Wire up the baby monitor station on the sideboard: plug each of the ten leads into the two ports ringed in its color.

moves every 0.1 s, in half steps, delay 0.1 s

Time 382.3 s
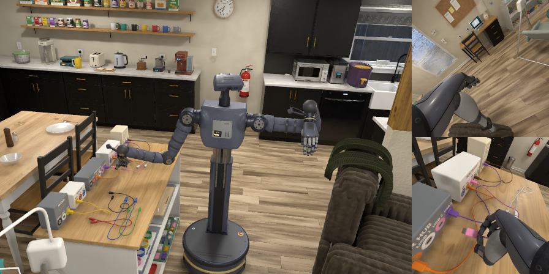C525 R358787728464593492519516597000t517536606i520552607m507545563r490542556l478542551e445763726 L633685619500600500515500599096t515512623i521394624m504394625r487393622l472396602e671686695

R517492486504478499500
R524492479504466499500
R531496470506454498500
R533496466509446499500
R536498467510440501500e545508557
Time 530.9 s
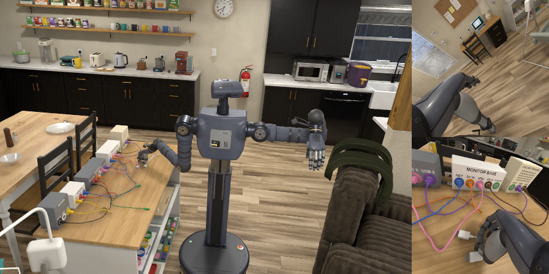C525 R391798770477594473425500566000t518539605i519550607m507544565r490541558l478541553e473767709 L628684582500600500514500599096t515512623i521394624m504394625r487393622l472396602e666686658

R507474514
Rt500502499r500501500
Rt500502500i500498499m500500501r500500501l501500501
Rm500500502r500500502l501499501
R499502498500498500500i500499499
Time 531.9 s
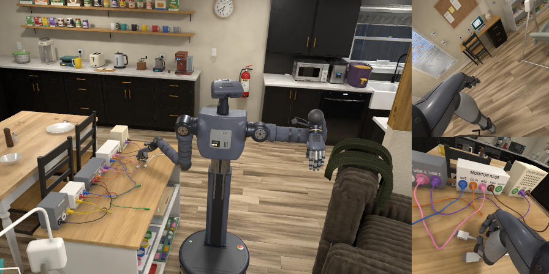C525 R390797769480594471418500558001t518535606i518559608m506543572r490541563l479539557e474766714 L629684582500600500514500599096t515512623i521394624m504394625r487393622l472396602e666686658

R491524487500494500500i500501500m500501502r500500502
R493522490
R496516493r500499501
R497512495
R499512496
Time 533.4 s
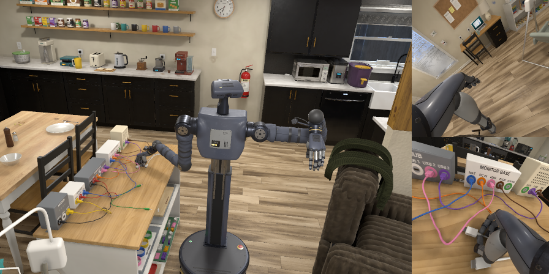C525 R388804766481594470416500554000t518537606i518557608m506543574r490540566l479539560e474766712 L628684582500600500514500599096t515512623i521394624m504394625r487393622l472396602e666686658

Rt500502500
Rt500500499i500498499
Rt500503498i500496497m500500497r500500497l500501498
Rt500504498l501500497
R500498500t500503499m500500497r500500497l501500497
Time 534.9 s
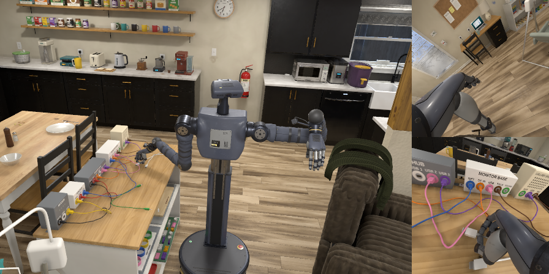C525 R388798766481594470416500554000t517537606i519553608m507544568r490541561l479540555e474766713 L628684582500600500514500599096t515512623i521394624m504394625r487393622l472396602e666686658

hold
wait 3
R502500503e496500498
R506498508e497500502
R510498515e501498509
R513496520e504496514
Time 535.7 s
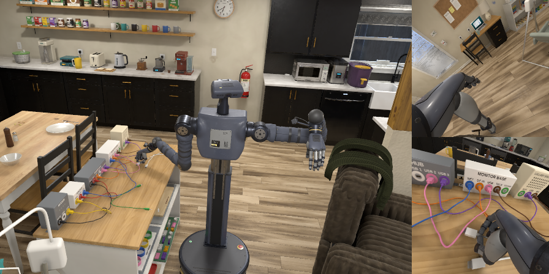C525 R389797767481594470416500554000t517537606i519553608m507544568r490541561l479540555e473766714 L628685582500600500514500599096t515512623i521394624m504394625r487393622l472396602e666686658

R513490520e504496514
R512484518
R508476512
R503468505
R498462497
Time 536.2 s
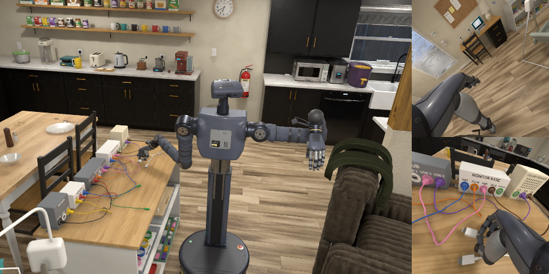C525 R392793771481594470416500554000t517537606i519553608m507544568r490541561l479540555e475765717 L628684582500600500514500599096t515512623i521394624m504394625r487393622l472396602e666686658

R492458488
R483468475500506500500
R476482461498516501500
R469494446498530501500e476518432
R464498438498542501500e465520408
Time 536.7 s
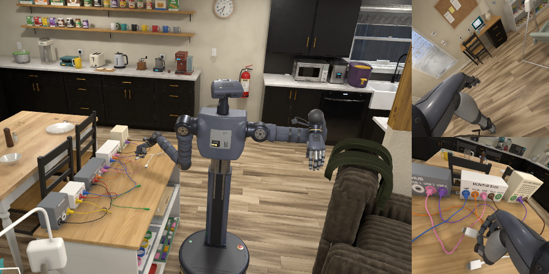C525 R388785765478593471421500561000t517537606i519553608m507544568r490541561l479540555e473766715 L629684582500600500514500599096t515512623i521394624m504394625r487393622l472396602e666686658

R461500434498548501500e460516397
R461500434500548500500e457508392
R461500430500548500500t501503499r500501499l500500499
R457500428500550500500t501504498i501496498m500500499r500501498
R456502426498550501500m500501498l500501498
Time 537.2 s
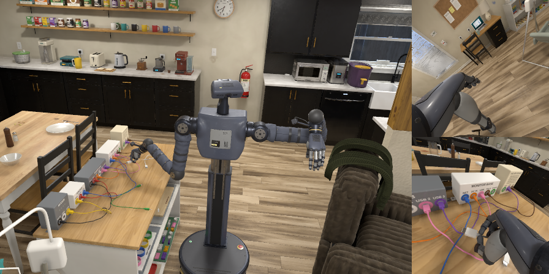C525 R378785747467593482454500589000t518537606i519553608m507544568r490541560l479540555e463769688 L628684582500600500514500599096t515512623i521394624m504394625r487393622l472396602e666686658

R456500426501550502500t500505498m500500497r499501498
R459500427500548500500t500504498m500500497r499501498l500501498
R461500430500548500500m500500498
R461500434500548500500t500503499i500497499m500501500
R462502439501546502500t500502499i500498499m500500502r500500501l501499501
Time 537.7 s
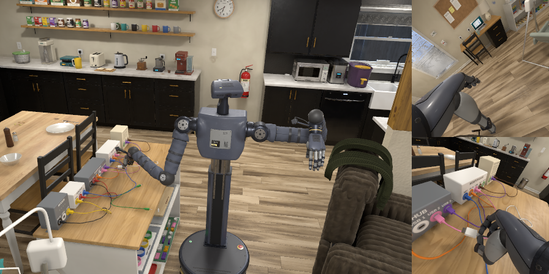C525 R366785729461592498497501600000t518537606i519553608m507544564r490542557l478541552e449759657 L628685582500600500514500599096t515512623i521394624m504394625r487393622l472396602e666686658

R463512448501538502500m500500503r500499502l501499502
R465524461502528499500t500503499
R465532475502516499500m500500502r500500502
R465536487
R465528497498502501500
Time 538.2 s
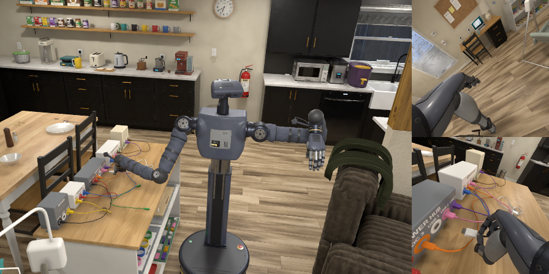C525 R356791718462592509523500597000t517537606i519554608m507544567r490542560l479540554e440749648 L628685582500600500514500599096t515512623i521394624m504394625r487393622l472396602e666686658

R468518502
R479508504
R492504503
R498500501
R500500500
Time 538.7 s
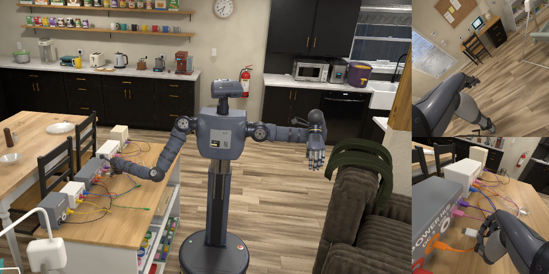C525 R351794718461592509524501597000t517537606i519554608m507544568r490542560l479540554e435749651 L628684582500600500514500599096t515512623i521394624m504394625r487393622l472396602e666686658

hold
hold
hold
hold
hold
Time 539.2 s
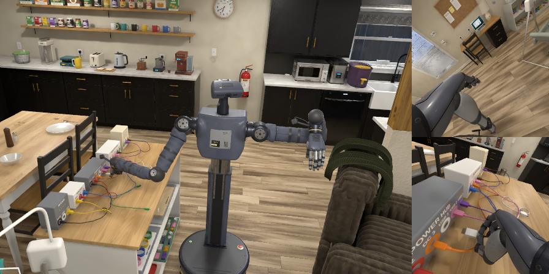C525 R350794718461592509523501597000t517537606i519554608m507544568r490542560l479540554e435749652 L628684582500600500514500599096t515512623i521394624m504394625r487393622l472396602e666686658

hold
hold
hold
hold
hold
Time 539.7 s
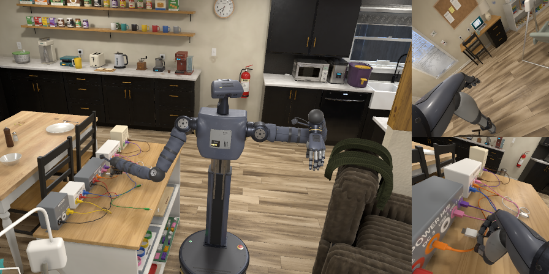C525 R351794718461592509523501597000t517537606i519554608m507544568r490542560l479540554e435749652 L628684582500600500514500599096t515512623i521394624m504394625r487393622l472396602e666686658

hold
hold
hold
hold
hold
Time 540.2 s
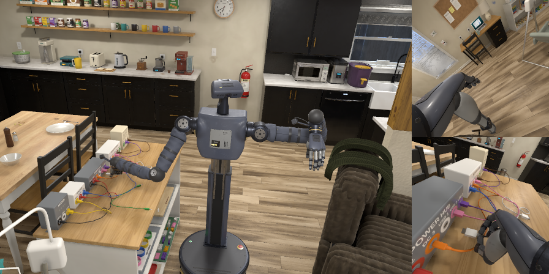C525 R351794718461592509523501597000t517537606i519554608m507544568r490542560l479540554e435749652 L628684582500600500514500599096t515512623i521394624m504394625r487393622l472396602e666686658

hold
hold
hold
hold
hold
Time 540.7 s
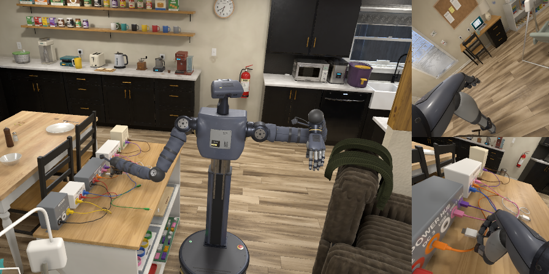C525 R351794718461592509523501597000t517537606i519554608m507544568r490542560l479540554e435749652 L628684582500600500514500599096t515512623i521394624m504394625r487393622l472396602e666686658

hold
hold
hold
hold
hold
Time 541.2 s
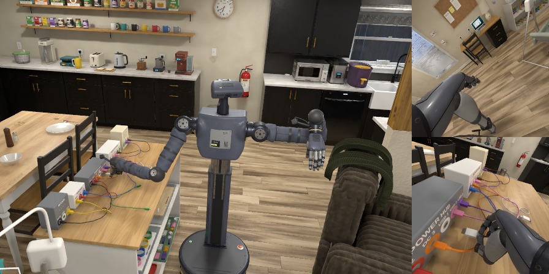C525 R351794718461592509523501597000t517537606i519554608m507544568r490542560l479540554e435749652 L628684582500600500514500599096t515512623i521394624m504394625r487393622l472396602e666686658

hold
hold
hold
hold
R489502502496504498500
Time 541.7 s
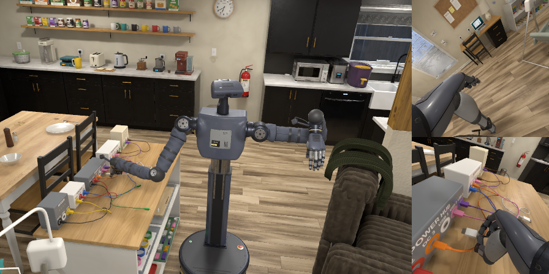C525 R351794718461592509523501597000t517537606i519554608m507544568r490542560l479540554e435749652 L628684582500600500514500599096t515512623i521394624m504394625r487393622l472396602e666686658

R476504504492508496500
R468504507491508494500
R466504506491506494500
R472502504
R481498503497502499500
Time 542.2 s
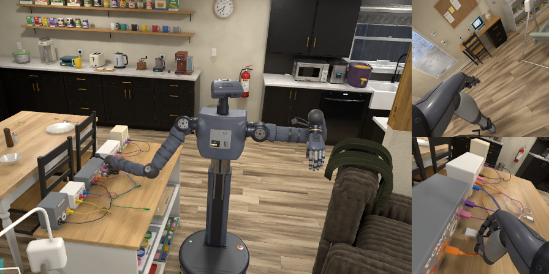C525 R344795719466594505529506596000t517537606i519554608m507544568r490542560l479540554e427745655 L628684582500600500514500599096t515512623i521394624m504394625r487393622l472396602e666686658

R489498502
hold
hold
hold
hold
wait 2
